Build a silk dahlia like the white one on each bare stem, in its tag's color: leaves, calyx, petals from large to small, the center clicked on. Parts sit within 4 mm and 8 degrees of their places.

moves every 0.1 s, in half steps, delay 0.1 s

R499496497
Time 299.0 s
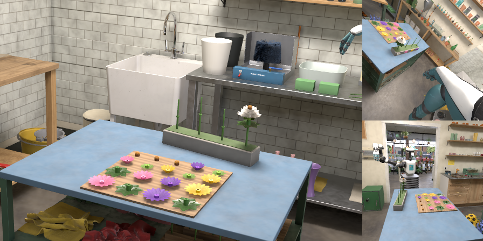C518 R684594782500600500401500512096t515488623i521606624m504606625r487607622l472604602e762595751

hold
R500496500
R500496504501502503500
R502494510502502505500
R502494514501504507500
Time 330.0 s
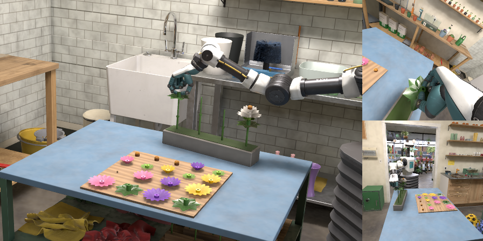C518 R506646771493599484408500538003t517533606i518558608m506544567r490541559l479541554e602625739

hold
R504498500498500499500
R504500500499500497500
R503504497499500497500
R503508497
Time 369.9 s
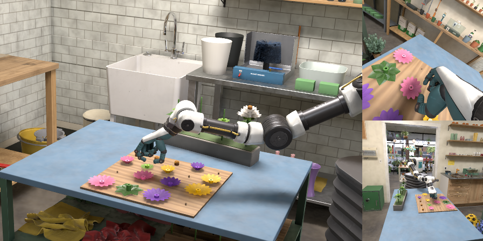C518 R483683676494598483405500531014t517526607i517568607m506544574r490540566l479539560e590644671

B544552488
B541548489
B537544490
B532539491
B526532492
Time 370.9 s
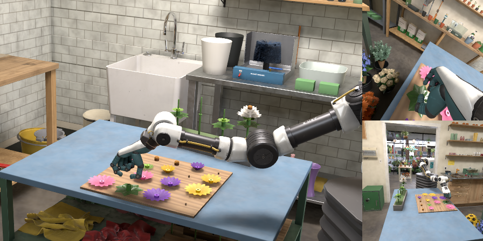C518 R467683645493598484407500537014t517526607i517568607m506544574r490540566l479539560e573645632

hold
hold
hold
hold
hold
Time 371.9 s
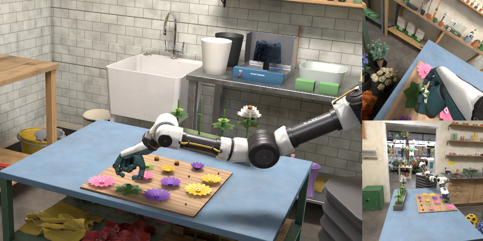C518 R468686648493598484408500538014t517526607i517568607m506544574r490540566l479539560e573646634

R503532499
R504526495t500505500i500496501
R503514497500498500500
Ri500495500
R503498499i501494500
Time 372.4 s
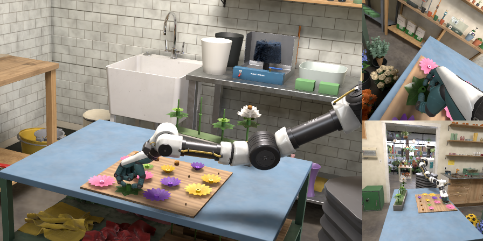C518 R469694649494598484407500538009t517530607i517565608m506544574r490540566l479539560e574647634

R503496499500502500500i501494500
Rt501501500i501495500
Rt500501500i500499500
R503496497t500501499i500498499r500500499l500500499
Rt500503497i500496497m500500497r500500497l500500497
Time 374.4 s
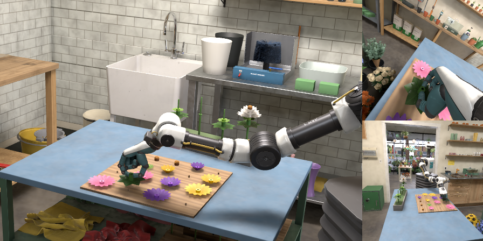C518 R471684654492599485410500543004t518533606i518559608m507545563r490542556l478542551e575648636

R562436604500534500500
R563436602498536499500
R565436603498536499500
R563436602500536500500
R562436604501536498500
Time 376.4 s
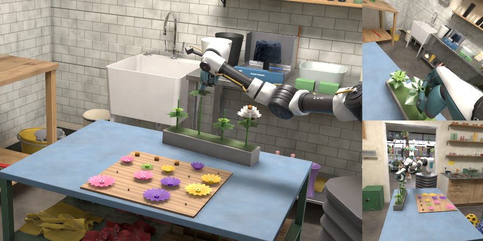C518 R528638757483598501506500600004t518533606i518559608m507545563r489543556l478542551e598623690

hold
R503496495
hold
hold
hold
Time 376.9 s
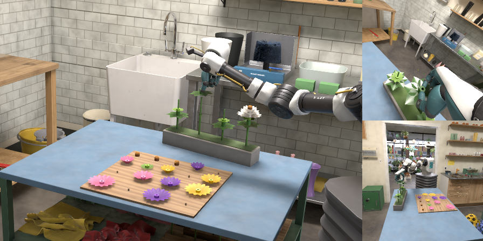C518 R529638758483598501508500600004t518533606i518559608m507545563r489543556l478542551e598623690

hold
hold
hold
R503498495
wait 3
R506496496502510505500
R509498495504518511500
R509498495504522511500
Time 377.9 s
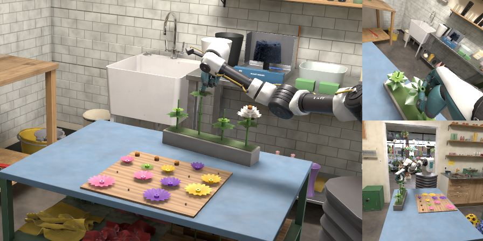C518 R529638758481598502510500600004t518533606i518559608m507545563r489543556l478542551e599623690

R509498495504520511500
R505498494501514507500
hold
hold
hold
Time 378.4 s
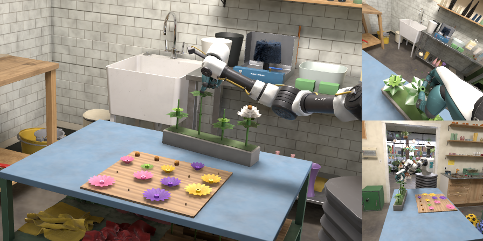C518 R529638757475597507524499597004t518533606i518559608m507545563r489543556l478542551e601624692

R503500497
R503502497
R503508497
R503510497
R503512497t499504498
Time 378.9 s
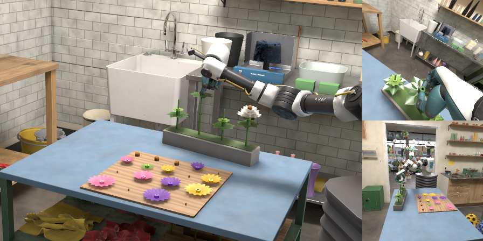C518 R529640757475597507524499597004t518533606i518559608m507545563r489543556l478542551e602624692

R503514497
R505528498
R505542498
R503552497
R504554495
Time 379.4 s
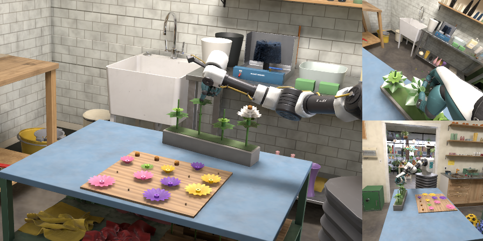C518 R529648758475597507524499597004t517533607i518558608m507545563r489543556l478542551e605626693

R503550495
R503540497t500503498i501494497
R503524497500498500500t500501499i500498499
Rt500499500i500501500
Rt500496501i500503500
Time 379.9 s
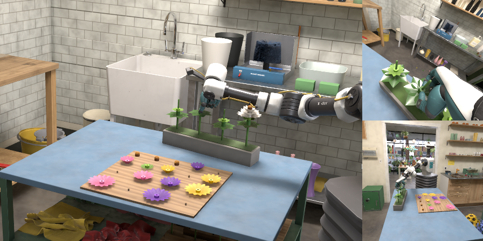C518 R529659758475597507523499597004t517533606i518559608m507545563r489543556l478542551e608629694

Rt500494501i500505500
Rt500491501i499510499m500499505r500498504l500498504
Rt500496499i499507499m500499506l500499503
Rm500500506r500498507l501498506
R504488495m500500506r500500504l501500503
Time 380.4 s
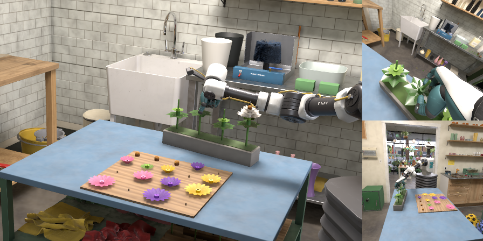C518 R529659758475597507523499597016t517525607i517568608m507544568r490541559l478540554e608629694

R504472495t500501500i500499500m500500505r500500504l500500503
R503454497m500499504l500500502
R503438497r500500502
R504428495r500500502
R504422495l501500501
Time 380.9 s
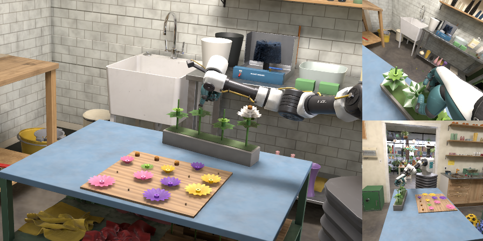C518 R529649758475597507523499597015t517526607i517567607m507543574r490541564l478540558e607626694

R497432488500496500500t499489502i498512502r500499501
R482450472500492500500t498485507i498515507
R463486450501484498500t498487506i498513506r500499501l500499501
R446532431502474496500
R435564417502468496500t499498501
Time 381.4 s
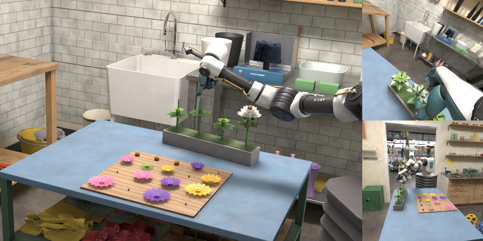C518 R524639751476597505515499599035t515512613i515582614m507543574r490540566l478539559e599625690

R432576414500468496500
R432574414499468497500t501500500
R430574413499468497500t501500500
R432574414501468498500
R430576413501466498500
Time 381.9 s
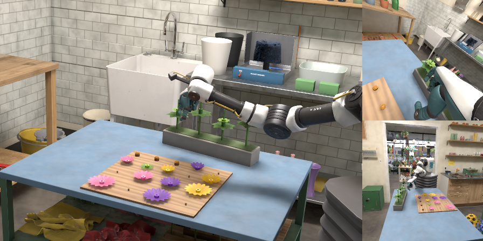C518 R508656732478598499489499599037t515511613i515582614m507543574r490540566l478539560e593638679

R431574415501468498500
R431574415500468496500
R432572414502468496500
R435570417501468498500
R444562426500474500500
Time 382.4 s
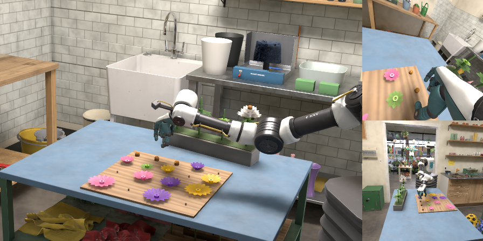C518 R489678708483598493459499591037t515511613i515582614m507543574r490540566l478539560e583645662

R461542447500482500500
R476524465500488500500
R491508485
hold
hold
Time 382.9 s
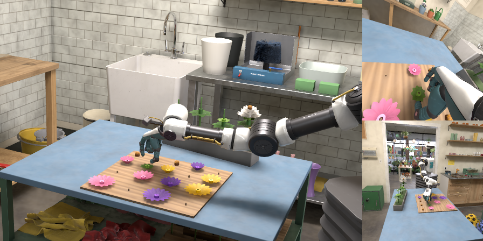C518 R480687698485598491448500585037t515511613i515582614m507543574r490540566l478539560e577643652

R504494500500500500500
hold
hold
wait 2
R504494500
R505494503
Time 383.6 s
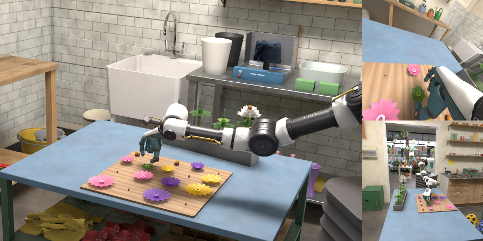C518 R481687698485598491448500585037t515511613i515582614m507543574r490540566l478539560e577643652

hold
hold
hold
R503508497
R504522495
R504528495
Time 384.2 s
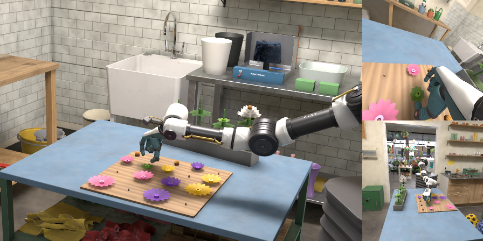C518 R481688699485598491448500585037t515511613i515582614m507543574r490540566l478539560e577643652

R503524497
R503520497
R503516497t500504495i501495494
R503508497t501505494
R503502497i501496495
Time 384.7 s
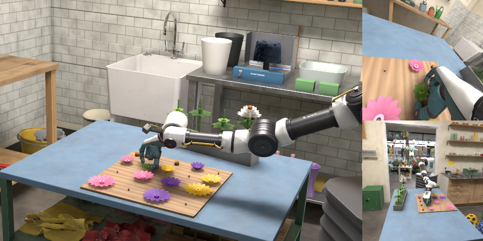C518 R481694698485598491448500585036t515511613i515582614m507543574r490540566l478539560e576643650

Rt501503497i501497498
R505498498500498500500t500504498i500496499
Rt500501500i500499500r500500499
R505498498500500500500t499503500i500497499m500500497r500500497l501501498
hold
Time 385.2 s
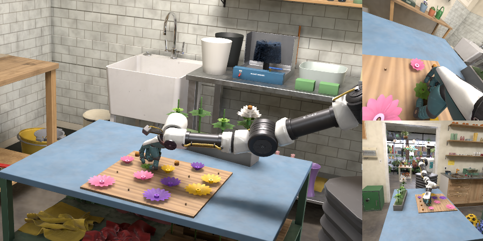C518 R481696698485598491447500585028t517517607i516577608m507543574r490540566l478539560e576643650

Rt500505499i501495499m500500497r500500497l501501497
Rm500500497r500500497
hold
Rm500500497r500500497l500500498
R503486497
R503466497m500500497r500501497l500501498
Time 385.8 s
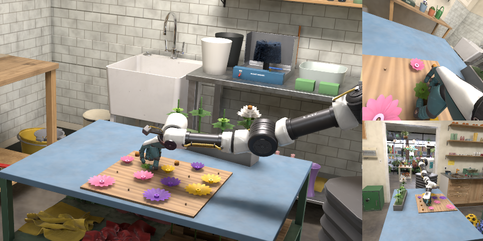C518 R481696698485598491447500585028t516517607i516577607m507543568r490540561l479540556e576642650

R513442510502504501500
R529422529502510501500m500501498l500501498
R547412550500518500500
R560404565498522499500m500501499r500501499
R566406572498524499500
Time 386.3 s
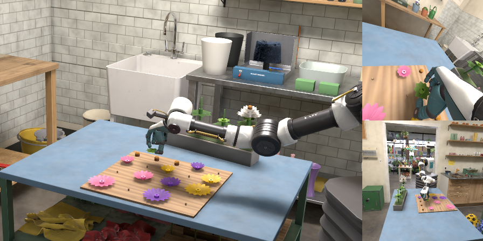C518 R485682704484599493453499588029t516517607i516577608m507544565r490541558l478541553e580645657

R569404576500524500500
R567406575500524500500
R567406575500524500500
R565406574500524500500
R567406575500524500500
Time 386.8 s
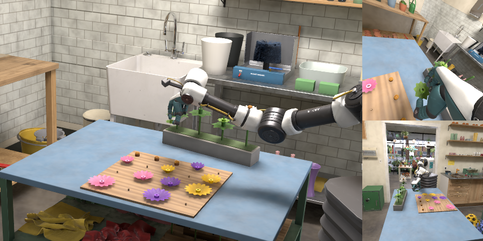C518 R502657725483598496475500597029t516517607i516577608m507544565r490542558l478541553e588639673

R569410576500528500500
R573416580500532500500
R574438583500530500500
R578464589500524500500
R571488579501518498500
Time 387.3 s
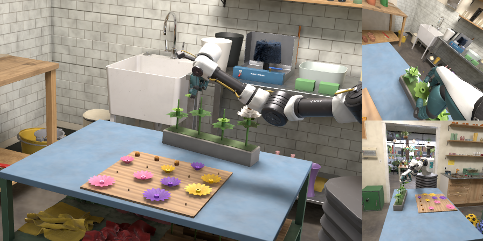C518 R518639744482598499497500600029t516517607i516577608m507544565r490542558l478541553e592627684

R557502562501514498500
R533506533500508500500
hold
R505498498
hold
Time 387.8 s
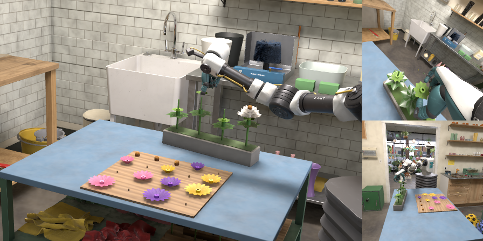C518 R529639758482598501508501600029t516517607i516577608m507544565r490542558l478541553e599623690

hold
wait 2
R503498495
R503500493
hold
hold
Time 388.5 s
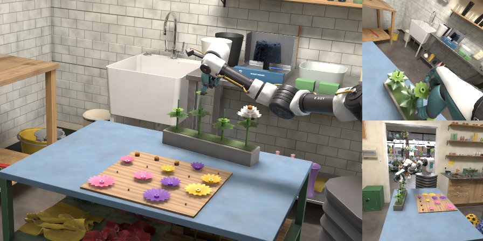C518 R529639758483598501507500600029t516517607i516577608m507544565r490542558l478541553e599623691

hold
R503500497501500498500
R503506497502500496500
R504510495
R504508495
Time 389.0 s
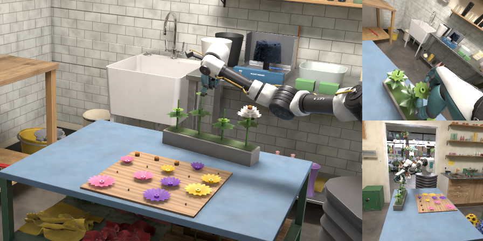C518 R529641757484599502507500600029t516517607i516577608m507544565r490542558l478541553e599624690

R503506497
R503504497
R503502497
hold
hold
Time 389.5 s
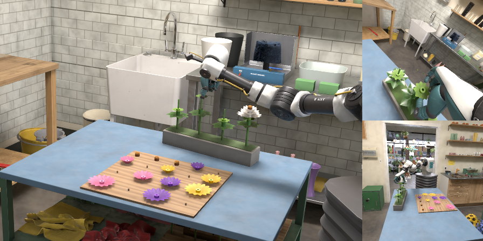C518 R529643758484599502507499600029t516517607i516577608m507544565r490542558l478541553e600624691

hold
R504510495
R504526495
R504538495
R503540497
R503538497
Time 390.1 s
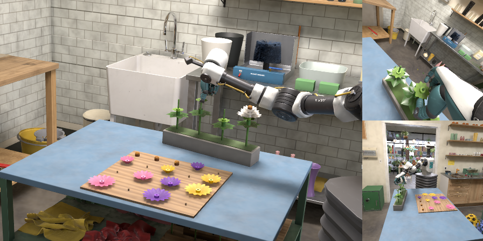C518 R529648757484599502508499600029t516517607i516577608m507544565r490542558l478541553e602626691

R504530495t500504499i500496499
R504516495t500501500i500499500
Rt500499500i500501500
R503496497500498500500t499496502i499503503
Rt499494504i499506506
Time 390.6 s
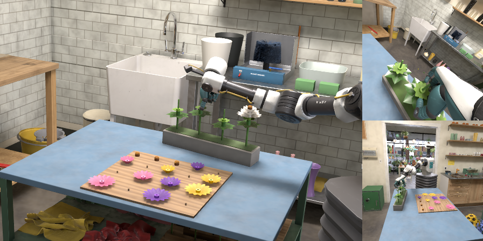C518 R529654757484599502507499600029t516517607i516577608m507544565r490542558l478541553e605628692

R503496497t499495505m500499504r500500502l501499502
Rm500500506l500499504
Rt500499502m500500506r500499506
R504488495m500500506
R504474495r500499505l500500502
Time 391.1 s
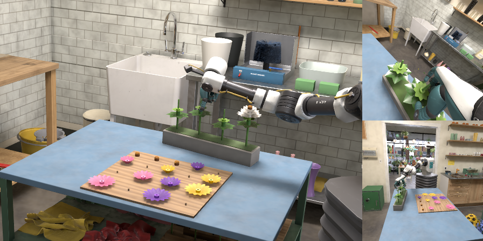C518 R529654758484599502507499600038t515511612i515583614m507544569r490541560l478540555e605628692

R503454497r500500502
R503436497r500500502l501500502
R504434495
R504448495
R504468495l500499501
